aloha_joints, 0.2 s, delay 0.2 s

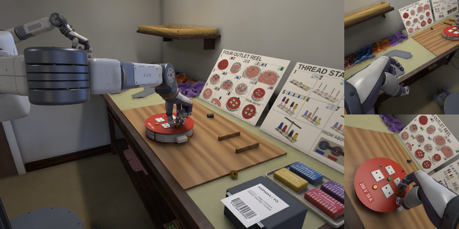R joints 112 69 -121 103 87 -42 14, 571 -337 873, 0 0 -100, 93 37 0, 27, tips 15 26 124, 23 68 126, 6 68 126, -10 40 66, -21 39 59. L joints 70 96 -49 116 114 -68 16, 422 360 1030, -10 -36 -93, -97 23 2, 27, tips 15 -14 124, 21 -77 125, 6 -34 76, -9 -32 67, -20 -34 61. Torso joints 589. Base. Camera 162 -966 1225, 49 78 -39, 85 -53 0
[1.214, 1.680, -0.861, 2.025, 1.988, -1.182, 0.279, 0.28, 0.015, -0.014, 0.124, 0.021, -0.077, 0.125, 0.006, -0.034, 0.076, -0.009, -0.032, 0.067, -0.020, -0.034, 0.061, 1.957, 1.204, -2.112, 1.796, 1.523, -0.737, 0.236, 0.28, 0.015, 0.026, 0.124, 0.023, 0.068, 0.126, 0.006, 0.068, 0.126, -0.010, 0.040, 0.066, -0.021, 0.039, 0.059, 0.589, 0.000, 0.000, 0.000]

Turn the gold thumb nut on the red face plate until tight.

[1.213, 1.680, -0.861, 2.024, 1.988, -1.182, 0.278, 0.28, 0.015, -0.014, 0.124, 0.021, -0.077, 0.125, 0.006, -0.034, 0.077, -0.009, -0.032, 0.067, -0.019, -0.034, 0.062, 1.645, 1.146, -1.730, 1.502, 2.075, -1.017, -0.857, 0.28, 0.015, 0.026, 0.124, 0.023, 0.068, 0.126, 0.006, 0.068, 0.126, -0.010, 0.040, 0.066, -0.021, 0.039, 0.059, 0.589, 0.000, 0.000, 0.000]
